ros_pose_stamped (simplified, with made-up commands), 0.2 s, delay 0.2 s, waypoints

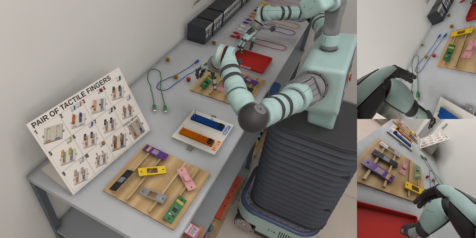R 446 -238 950, 0 0 -100, 49 87 0, 47, tips 12 10 104, 17 69 105, 3 69 105. L 446 255 1052, 0 0 -100, -91 42 0, 81, tips 13 10 103, 18 -89 104, 3 -90 105. Base. Camera 18 1267 1847, 36 -64 -68, -87 -49 1
right_pose: {position: {x: 0.4465, y: -0.2384, z: 0.9501}, orientation: {x: -0.256, y: -0.967, z: -0.001, w: 0.000}}
right_gripper: {position: 0.0468}
right_thumb: {thumb_x: 0.0122, thumb_y: 0.0095, thumb_z: 0.1044}
right_index: {index_x: 0.0173, index_y: 0.0689, index_z: 0.1052}
right_middle: {middle_x: 0.0034, middle_y: 0.0691, middle_z: 0.1051}
left_pose: {position: {x: 0.4458, y: 0.2549, z: 1.0518}, orientation: {x: 0.538, y: -0.843, z: 0.000, w: 0.000}}
left_gripper: {position: 0.0806}
left_thumb: {thumb_x: 0.0127, thumb_y: 0.0103, thumb_z: 0.1033}
left_index: {index_x: 0.0178, index_y: -0.0890, index_z: 0.1043}
left_middle: {middle_x: 0.0034, middle_y: -0.0895, middle_z: 0.1052}
base: {forward: 0.0000, left: 0.0000, turn_left: 0.000}

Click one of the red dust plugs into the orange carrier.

right_pose: {position: {x: 0.4465, y: -0.2381, z: 0.9503}, orientation: {x: -0.256, y: -0.967, z: 0.000, w: 0.000}}
right_gripper: {position: 0.0469}
right_thumb: {thumb_x: 0.0122, thumb_y: 0.0096, thumb_z: 0.1045}
right_index: {index_x: 0.0173, index_y: 0.0695, index_z: 0.1057}
left_pose: {position: {x: 0.4459, y: 0.2545, z: 1.0520}, orientation: {x: 0.538, y: -0.843, z: 0.001, w: -0.002}}
base: {forward: -0.0009, left: -0.0523, turn_left: 0.001}
